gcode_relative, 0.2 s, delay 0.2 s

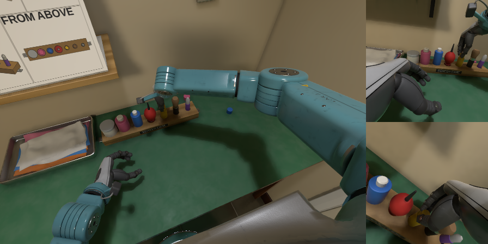R 606 -105 853, -4 1 -100, 100 -7 -4, 10, tips 17 32 124, 21 55 124, 5 59 124. L 408 50 834, 24 -70 -67, -95 -32 0, 52, tips 15 -14 124, 21 -81 126, 4 -80 125. Base. Head -20 53. Camera 134 -25 1365, 57 -21 -80, -34 -94 0

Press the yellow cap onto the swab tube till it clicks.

T1 G91 G1 X0.6 Y-0.2 Z-2.1 A0.0 B0.0 C0.0 S0.0
